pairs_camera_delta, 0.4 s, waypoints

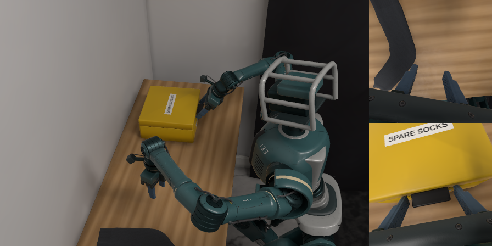R 72 -63 1936, -55 55 63, 16 -67 72, 88. L -95 231 1517, 3 74 67, 51 -59 63, 50. Base. Camera 1355, -3 -74 -67

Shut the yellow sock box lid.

R: position x=+10 y=-29 z=-29 rotation rx=+0.0 ry=+0.3 rz=+0.2 grip=+11 | L: position x=+0 y=+0 z=+0 | base forward=+0 left=+0 turn_left=+0.0
